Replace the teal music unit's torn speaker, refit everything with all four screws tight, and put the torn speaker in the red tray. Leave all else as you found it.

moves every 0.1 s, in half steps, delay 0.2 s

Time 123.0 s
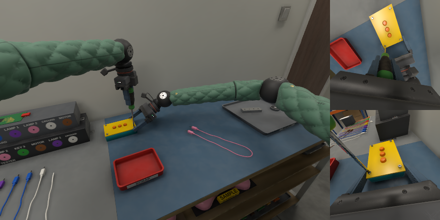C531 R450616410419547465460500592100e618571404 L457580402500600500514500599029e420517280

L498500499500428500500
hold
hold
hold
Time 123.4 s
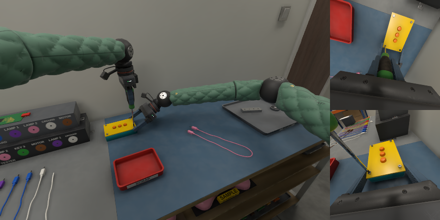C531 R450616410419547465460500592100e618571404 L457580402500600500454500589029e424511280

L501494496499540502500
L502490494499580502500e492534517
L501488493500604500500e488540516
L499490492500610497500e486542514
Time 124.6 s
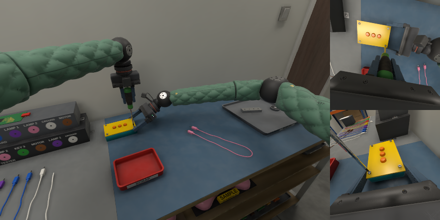C531 R450616410419547465460500592100e618571404 L456579401500600500597500524029e417524280

L496498499500616500500e499536520
L494498501500616500500
L496496502500616500500e502530517
L496498502500618500500
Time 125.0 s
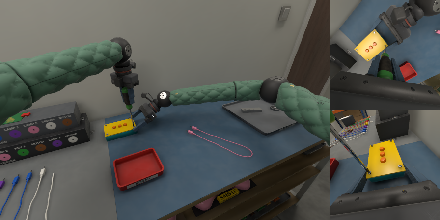C531 R450616410419547465460500592100e618571404 L455579401500600500582500443029e415530280

L499496502500618500500e505528519
L500498503500616500500
L500494503500618500500e507528521
L502496501500614500500
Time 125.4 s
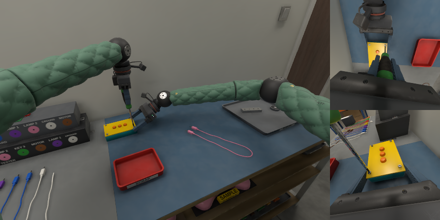C531 R450616410419547465460500592100e618571404 L454579402500600500523500403029e414534282

L503498502500614500500e506526518
L504500501500618500500
L504502501501618498500e505526517
L506508499501602498500
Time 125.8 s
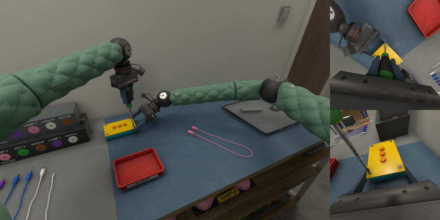C531 R450616410419547465460500592100e618571404 L455579403500600500435499424029e414538283

L501504498500526500500
L498500496500444500500e507504511
L497500495500400500500
L495500493502392501500e506492505
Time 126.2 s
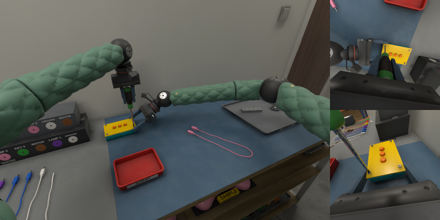C531 R450616410419547465460500592100e618571404 L455580403500600500410500457029e414541284

L497500495500392500500e506494505
L498500493500390500500
L499500494500390500500e508492506
L501500493500388500500
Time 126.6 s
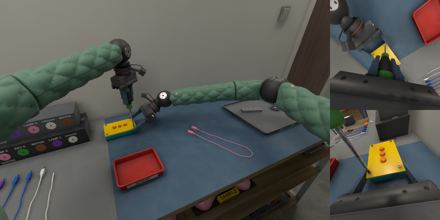C531 R450616410419547465460500592100e618571404 L454580402500600500465500406029e414538283

L501500493500388500500e508490506
L501500493500390500500
L502500494500392500500e509490507
L502500494500390500500
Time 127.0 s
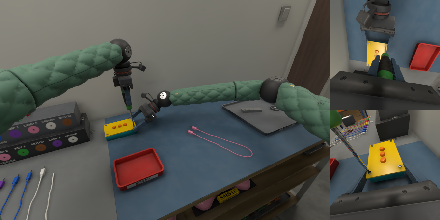C531 R450616410419547465460500592100e618571404 L455580402500600500542500409029e414534282

L504500495500392500500e513488510
L504500495500398500500
L502500497500436500500
L500500497500474500500
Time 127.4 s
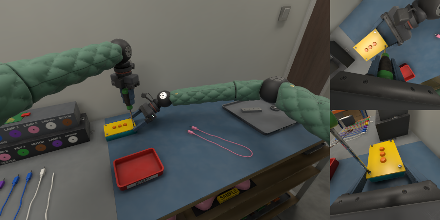C531 R450616410419547465460500592100e618571404 L455580401500600500594500465029e415530280

L500500497
hold
L500500497500498500500
L501500496500478500500e507502511
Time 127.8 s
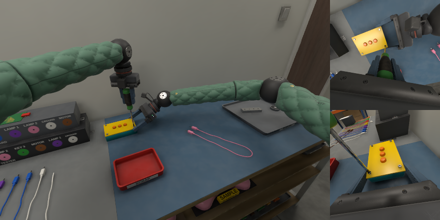C531 R450616410419547465460500592100e618571404 L456580401500600500599500485029e415528280

L501498496500456500500
L504498495500444500500
L502498497500442500500e512498514
L502498497500442500500
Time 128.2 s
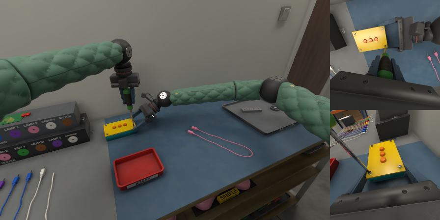C531 R450616410419547465460500592100e618571404 L456580401500600500600500506029e416527280

L502498497500442500500
L502498497500442500500e512498514
L501498498500440500500
L503498500498442499500
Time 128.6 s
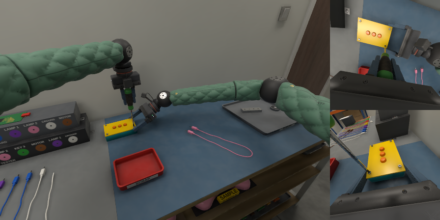C531 R450616410419547465460500592100e618571404 L456580401500600500588500547029e417524279

L503498500500442500500e515496517
L503498500500442500500
L501498498500440500500
L500498500500440500500e513498516
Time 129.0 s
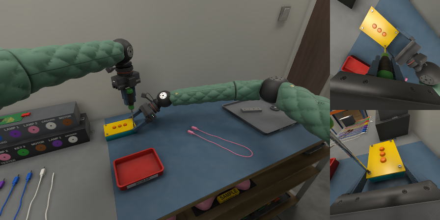C531 R450616410419547465460500592100e618571404 L457580401500600500566500575029e418521280

L500498500500442500500
L500498500500442500500
L500498500500442500500e514496514
L498498499500440500500
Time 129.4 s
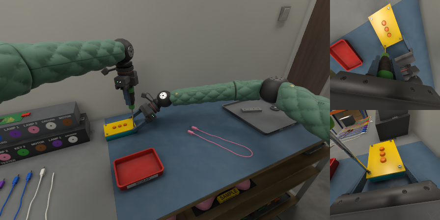C531 R450616410419547465460500592100e618571404 L457580402500600500524500597029e420518280

L498498499500442500500
L498498499500442500500e513498516
L500498500500442500500
L500498500502442501500
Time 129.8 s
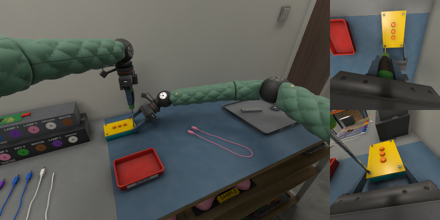C531 R450616410419547465460500592100e618571404 L457580402500600500481500598029e422515280

L498498499500442500500e516496515
L497498498500442500500
L498498499500444500500
L498498499500464500500
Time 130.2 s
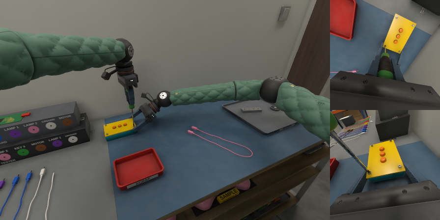C531 R450616410419547465460500592100e618571404 L457580403500600500443500582029e424511280

hold
hold
L500498497502500501500
hold
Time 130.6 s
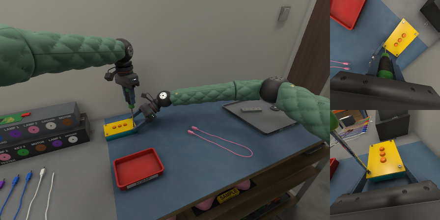C531 R450616410419547465460500592100e618571404 L456580403501600500427501568029e425510280

hold
L500496497500508500500
L501494496500518500500
L501490496500532500500e502516514
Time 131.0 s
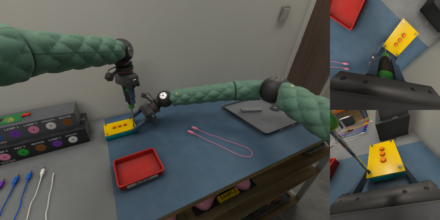C531 R450616410419547465460500592100e618571404 L456580403500600500427500568029e425509280

L501486496500546500500e500518513
L499480494500574500500e494528513
L498480493500600500500e486538512
L493486489501610498500e481542511
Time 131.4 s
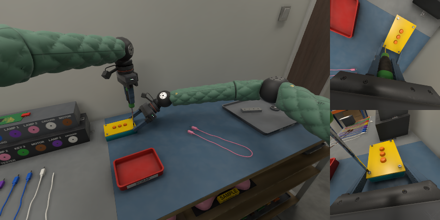C531 R450616410419547465460500592100e618571404 L457579403500600500448500586029e425510280

L487494487500614500500e479544507
L480496484500614500500e478546505
L475496483500614500500e479544504
L469498481500614500500e477544500
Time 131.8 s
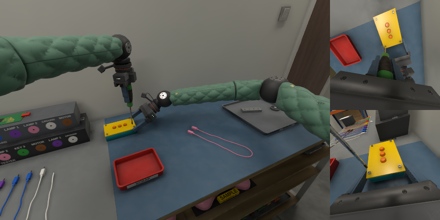C531 R450616410419547465460500592100e618571404 L455577401500600500525500597029e420516278

L468498482500610500500e480542502
L462498483500610500500e478542498
L462496480500608500500e480540499
L459498480500608500500e481538498
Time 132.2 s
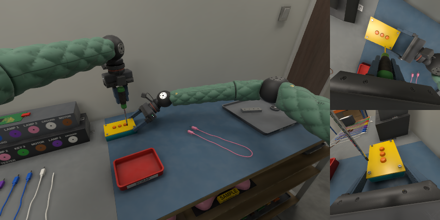C531 R450616410419547465460500592100e618571404 L449577398500600500588500548029e415522275

L458496482500608500500e484536498
L460496483500612500500e486534499
L460498483500612500500e486536499
L463496486500608500500e489532501
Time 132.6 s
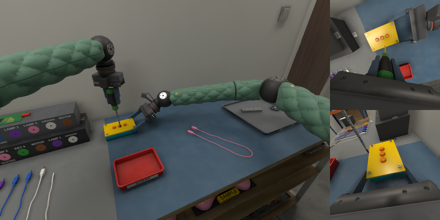C531 R450616410419547465460500592100e618571404 L440577394500600500596500472029e410528271

L462498487502608501500e489532501
L466496488502608501500e490532503
L470496489500610500500e493530505
L473496492500612500500e497526510
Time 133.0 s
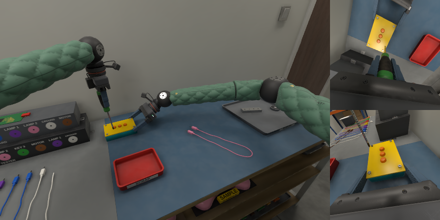C531 R450616410419547465460500592100e618571404 L432577392500600500548500413029e406533268

L479498494500610500500e498526512
L484500495502612501500e498526512
L492502497502612501500e500528516
L498506499500616500500e502528517
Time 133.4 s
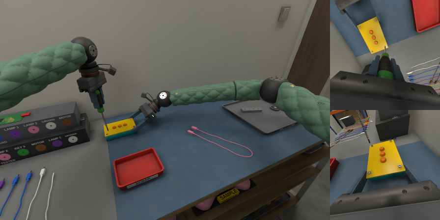C531 R450616410419547465460500592100e618571404 L427577390500600500472500404029e403537266

L503512500500616500500
L503510500500598500500e503526518
L504504498500556500500
L503498500500518500500
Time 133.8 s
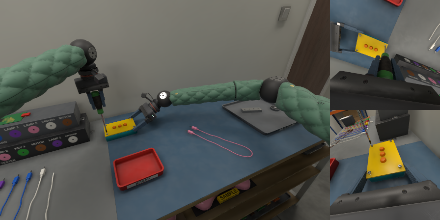C531 R450616410419547465460500592100e618571404 L426579390500600500411500455029e402541266

L501496498
hold
hold
hold
hold
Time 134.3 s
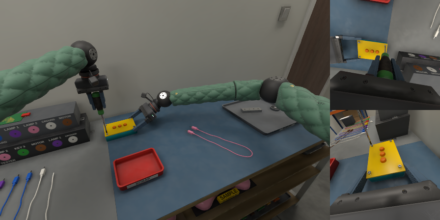C531 R450616410419547465460500592100e618571404 L426580390500600500405500469029e402542267

L501496498500502500500
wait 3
L498498499
L498502499
L500504500
